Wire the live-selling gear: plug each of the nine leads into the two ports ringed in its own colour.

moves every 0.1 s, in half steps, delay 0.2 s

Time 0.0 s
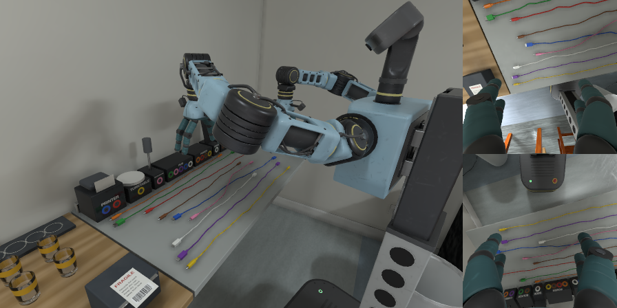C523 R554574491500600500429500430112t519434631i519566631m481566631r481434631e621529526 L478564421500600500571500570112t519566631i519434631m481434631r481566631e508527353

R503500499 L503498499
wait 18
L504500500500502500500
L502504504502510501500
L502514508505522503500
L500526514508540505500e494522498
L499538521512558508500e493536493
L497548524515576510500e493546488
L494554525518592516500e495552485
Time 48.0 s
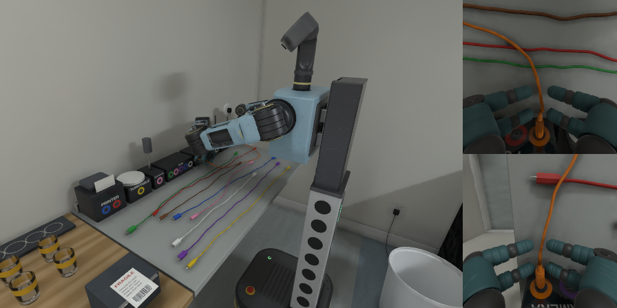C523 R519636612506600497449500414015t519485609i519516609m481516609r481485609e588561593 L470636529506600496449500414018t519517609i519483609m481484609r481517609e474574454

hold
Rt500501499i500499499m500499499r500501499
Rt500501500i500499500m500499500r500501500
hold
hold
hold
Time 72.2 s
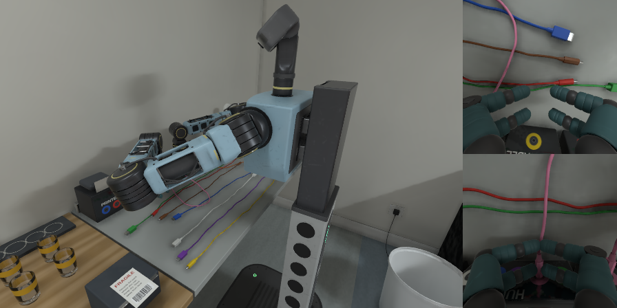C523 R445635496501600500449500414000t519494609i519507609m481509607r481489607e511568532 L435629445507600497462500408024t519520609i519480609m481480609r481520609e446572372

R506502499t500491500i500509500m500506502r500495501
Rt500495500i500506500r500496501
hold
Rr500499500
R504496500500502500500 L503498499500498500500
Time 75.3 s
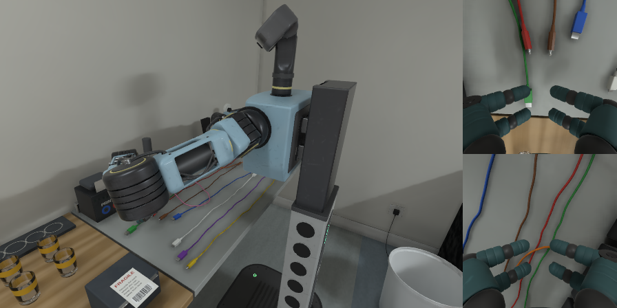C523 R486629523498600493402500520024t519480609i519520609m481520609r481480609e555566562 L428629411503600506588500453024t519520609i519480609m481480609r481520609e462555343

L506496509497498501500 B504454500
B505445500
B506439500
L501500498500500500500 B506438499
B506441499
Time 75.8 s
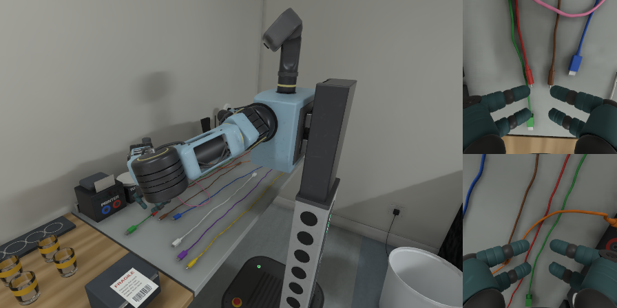C523 R496629543498600493402500520024t519480609i519520609m481520609r481480609e566566584 L437629431503600506589500453024t519520609i519480609m481480609r481520609e472556366

B505448500
B504457500
B503468500
B502481500
hold
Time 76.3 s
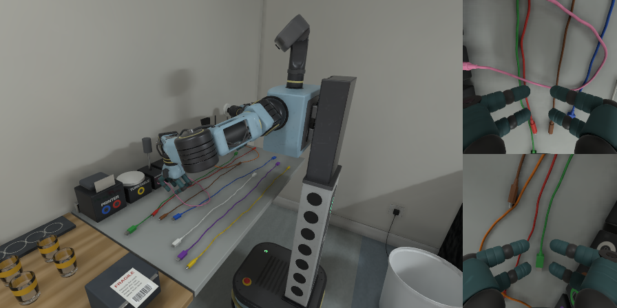C523 R508629569498600493402500520024t519480609i519520609m481520609r481480609e577566608 L450629458503600505588500453024t519520609i519480609m481480609r481520609e484556390

hold
L499500494
hold
hold
hold
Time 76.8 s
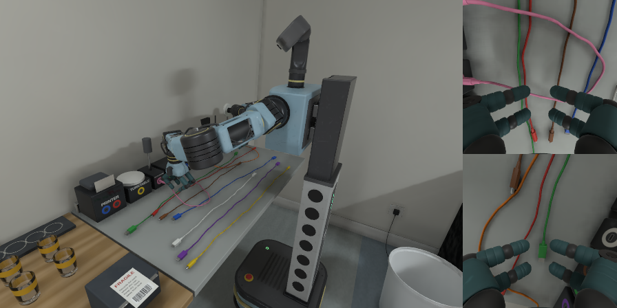C523 R509629570498600494402500520024t519480609i519520609m481520609r481480609e578566609 L450630459503600506588500453024t519520609i519480609m481480609r481520609e484556391

hold
hold
R501502498 L481494467
R500506500 L462488433
R500512500 L438482396
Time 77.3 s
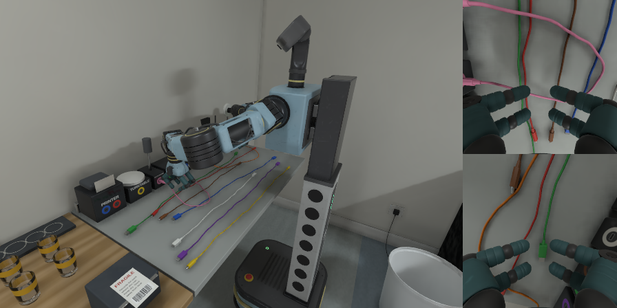C523 R509629571498600493402500520024t519480609i519520609m481520609r481480609e578566609 L450629459503600506588500453024t519520609i519480609m481480609r481520609e484555391

R498514499 L423482372
R498516499 L413490357
R497516498 L411500350
R497516498 L414516352
R497516498500502500500 L421528364
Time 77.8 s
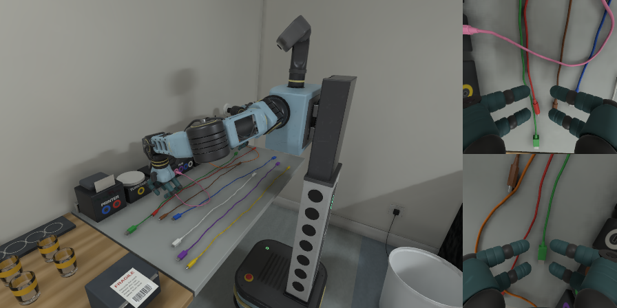C523 R508632571498600493402500520024t519480609i519520609m481520609r481480609e577567609 L437627438504600506588500453024t519520609i519480609m481480609r481520609e490548386

R497516501 L437540394
R499514502 L459544426
L480536461
hold
hold
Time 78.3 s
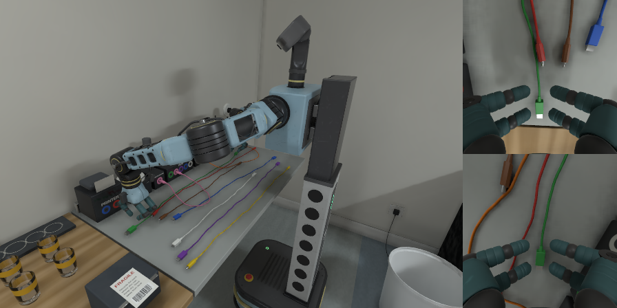C523 R507635571499600493402500520024t519480609i519520609m481520609r481480609e576568608 L423633416504600507588500453024t519520609i519480609m481480609r481520609e488551387

R503500499
hold
hold
R500512500500508500500t500501499i500498499m500498499r500502499 L503512502500496500500t500499500i500501500m500501500r500499500
R498524499500514500500t500504498i500494497m500495497r500505497 L502524504
R498534499500518500500t500502500i500497499m500498499r500502499 L502534504500494500500
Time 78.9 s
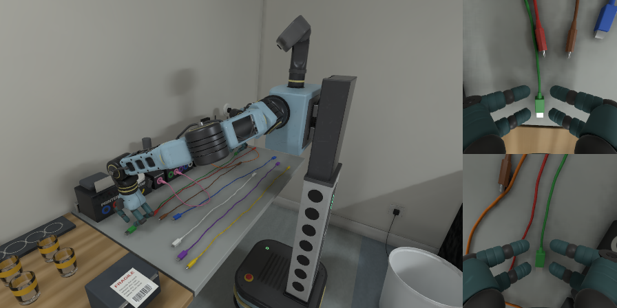C523 R507635571499600493402500521024t519480609i519520609m481520609r481480609e576568608 L423635415503600506588500453024t519520609i519480609m481480609r481520609e488551388

R498536499500516500500t500500501i500501501m500501501r500499501 L502536504
R500534500 L503532502
R502526501 L503524502
R502516501 L502514501
hold
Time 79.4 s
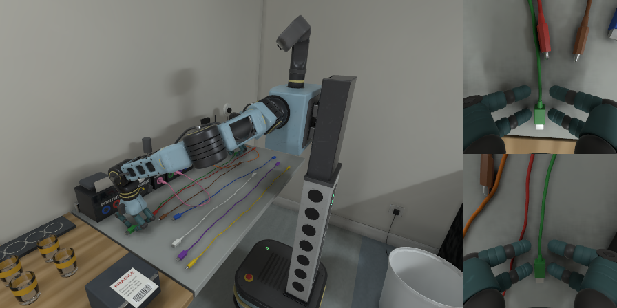C523 R507642570499600494405501530021t519481609i519519609m481519609r481482609e575571607 L423642415504600506590500456022t519519609i519481609m481481609r481519609e487554389

hold
Rt500505500i500495500m500496501r500504501 L502508501t500495500i500505500m500504501r500496501
L502508501
Rt500505500i500495500 Lt500495500i500505500
Rt500505500i500495500m500497502r500503502 Lt500495500i500505500m500503502r500497502
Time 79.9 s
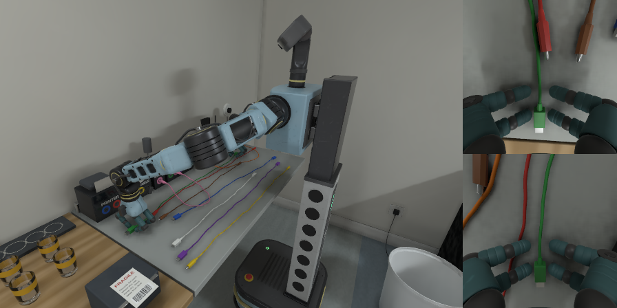C523 R507642571498600494405500530017t519484609i519517609m481517607r481483607e575571607 L423642415503600506590500456017t519517609i519483609m481483607r481517607e486555389

Rt500505500i500495500m500502502r500498502 Lt500495500i500505500m500498502r500502502
Rt500505500i500495500 Lt500495500i500505500
Rt500505500i500495500 Lt500495500i500505500
Rt500505500i500495500 Lt500495500i500505500
Rt500505500i500495500 Lt500495500i500505500
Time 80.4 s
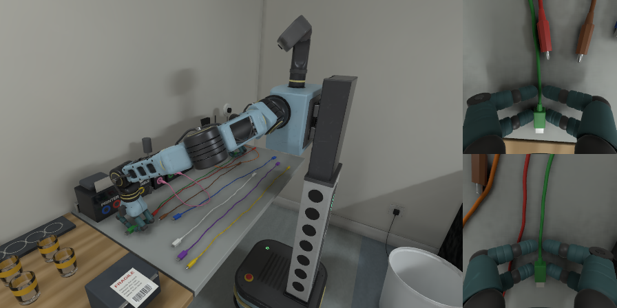C523 R507642571498600494405500530002t519491609i519510609m481515607r481485607e575571607 L423642415503600505590500456002t519509609i519491609m481485607r481515607e486555389

Rt500505500i500495500 Lt500495500i500505500
Rt500502498i500497498m500499501r500501501 Lt500498499i500503498m500501501r500499501
Rt500504496i500493495m500495498r500505498 Lt500496496i500507495m500506498r500495498
Rt500506494i500490492m500491496r500509496 Lt500494494i500511492m500509496r500491496
Ri500489492m500491496r500509496 Lm500509496r500491496
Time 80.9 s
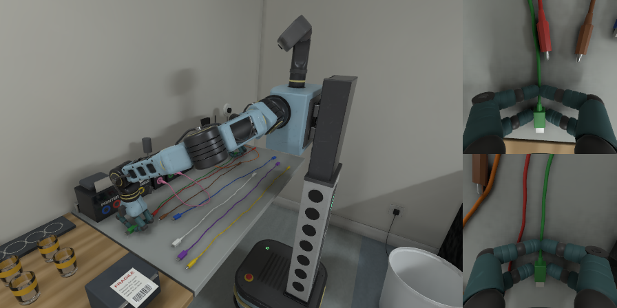C523 R507642571498600494405500530000t519494610i519508610m481515607r481485607e575571607 L423642415503600506590500456000t519506610i519492610m481485607r481515607e486555389

Rt500507495
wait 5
R503488499497496501500 L504488500500504500500
R506470499497492501500 L507470504502510501500
R509452501500480500500 L515452524502524501500
R515444502502470501500 L526442545502538501500
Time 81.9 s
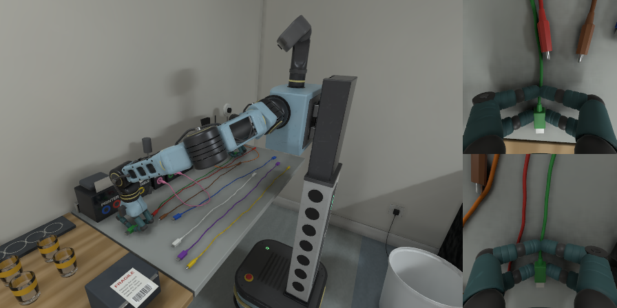C523 R507642571498600494404500529000t519495609i519507609m481514607r481487607e575571607 L423642415503600506589500455000t519506609i519493609m481486607r481513607e487554389

R522448507502456501500 L542446572502554501500
R525456509500446500500 L551454592502566501500
R527462513501440498500 L556462605502574501500
R527466513503438499500 L556464609502578501500
R529468514503436499500e518474509 L558466610502578501500
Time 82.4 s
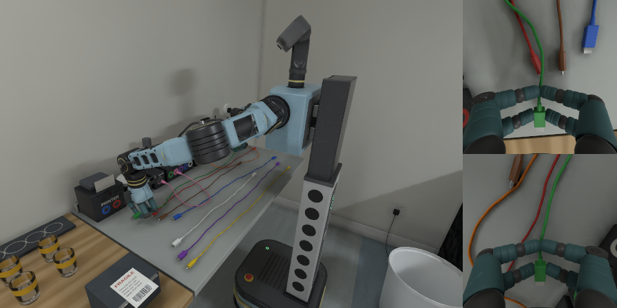C523 R510632571499600494400500505000t519495609i519507609m481514608r481487608e578567609 L429633426503600506572501430000t519506609i519493609m481486608r481513608e489550387

R525470516502436501500e518474509 L557468612502578501500
R522480521502436501500 L556478614502578501500
R515490524502438501500 L554490615502578501500
R509502530503438499500 L552500619503578502500e460548544
R503510533503438499500 L552508619504578500500
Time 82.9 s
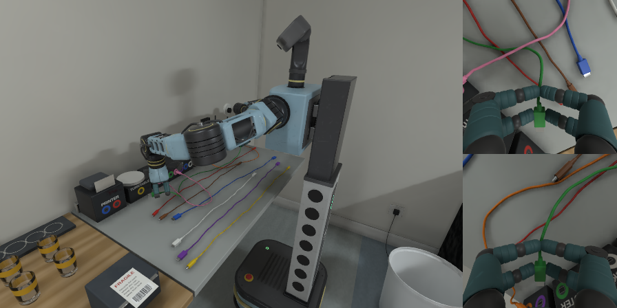C523 R514627575501600496407499462000t519495609i519507609m481514608r481487608e582562611 L440627448505600504526502403000t519506609i519493609m481486608r481513608e485555390

R501514536502436501500 L551514620504578500500
R497518538502436501500 L548516618503578499500
R491522540502440501500 L537520614503574499500
R484526540502448501500 L523524602503564499500
R475530536502460501500 L500530581503550499500t500494495
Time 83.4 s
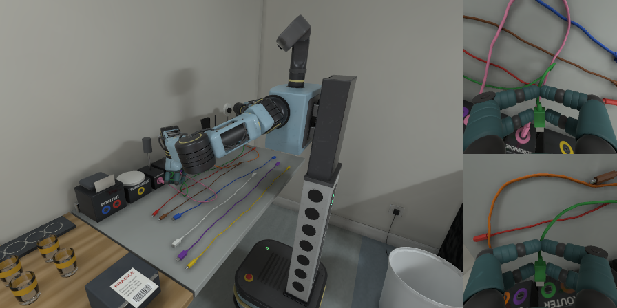C523 R514629581502600498431500427000t519495609i519507609m481514608r481487608e583562611 L449629471506600503473504404000t519506609i519493609m481486608r481513608e476566402

R470532533502472501500 L482532557502534501500
R474524522 L481524533
L488514516502508501500
hold
hold
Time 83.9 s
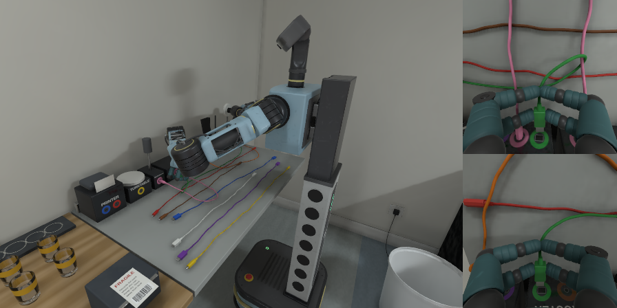C523 R509635588503600499450500413000t519495609i519507609m481514608r481487608e580563610 L448634485507600501447505415000t519506609i519493609m481486608r481513608e472573413

hold
hold
R494500501 L492500502504500505500
R489500502 L482502505506500509500
R485500505 L479502508506500509500
